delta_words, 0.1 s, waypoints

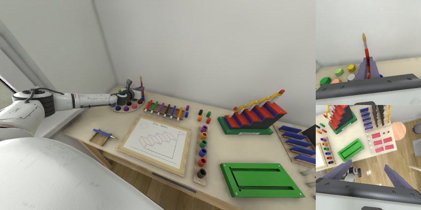R 492 170 -56, 12 98 13, 72 0 -69, 128. L -122 452 666, 30 34 89, 95 0 -32, 11. Base. Head 29 43. Camera 1277, 0 68 73, 100 0 0

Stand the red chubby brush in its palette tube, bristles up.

R right 0 ccw 1 L down 2 tipnear 1 open 17 B500500500 E499500
